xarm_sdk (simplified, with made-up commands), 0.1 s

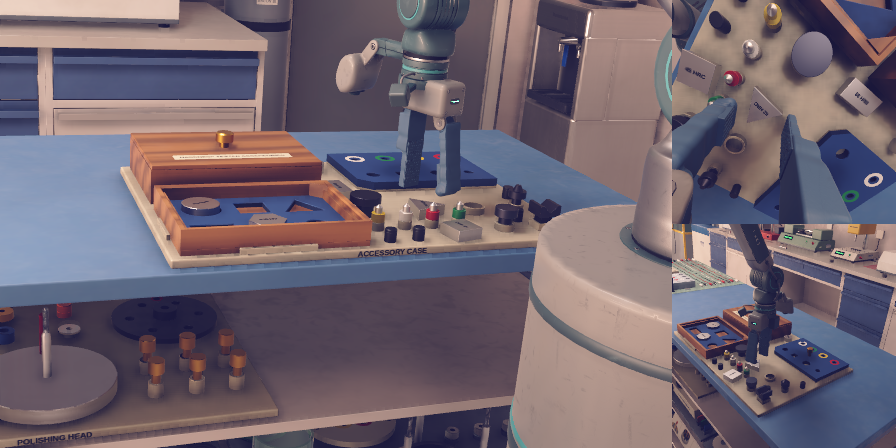R 475 275 55, 0 1 -100, 70 71 1, 57. Base. Camera -906 343 455, 94 2 -33, 5 -100 8
arm.set_servo_cartesian([474.7, 275.5, 55.0, 179.7, -0.5, 135.6])
arm.set_gripper_position(542)
base.move(0.0, 0.0, 0.0)

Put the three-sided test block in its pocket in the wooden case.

arm.set_servo_cartesian([475.7, 275.2, 47.5, 179.7, -0.1, 135.5])
